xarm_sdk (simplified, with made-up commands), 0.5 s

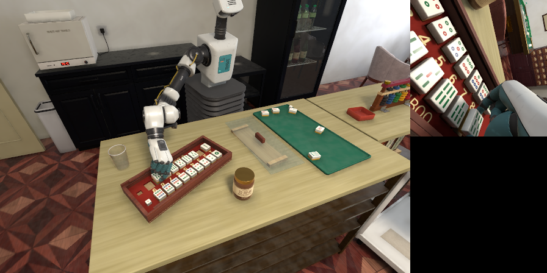R 571 -614 42, 5 -47 -88, 96 26 -8, 21, tips 15 22 124, 15 70 125, 7 45 63, -10 43 56, -22 42 51. Base. Camera 1128 -710 611, -70 39 -60, 50 87 -3
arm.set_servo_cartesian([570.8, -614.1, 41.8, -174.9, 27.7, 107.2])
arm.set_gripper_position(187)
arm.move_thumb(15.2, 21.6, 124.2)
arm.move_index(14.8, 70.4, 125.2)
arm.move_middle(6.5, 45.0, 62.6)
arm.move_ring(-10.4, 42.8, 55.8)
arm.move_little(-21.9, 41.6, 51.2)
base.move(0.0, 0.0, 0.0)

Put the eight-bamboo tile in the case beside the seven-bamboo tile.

arm.set_servo_cartesian([571.9, -615.6, 31.1, -174.5, 26.6, 107.4])
arm.set_gripper_position(55)
arm.move_thumb(16.2, 35.2, 121.5)
arm.move_index(16.6, 56.5, 122.2)
arm.move_middle(6.5, 45.0, 62.5)
arm.move_ring(-10.6, 43.2, 55.6)
arm.move_little(-21.3, 40.9, 51.4)
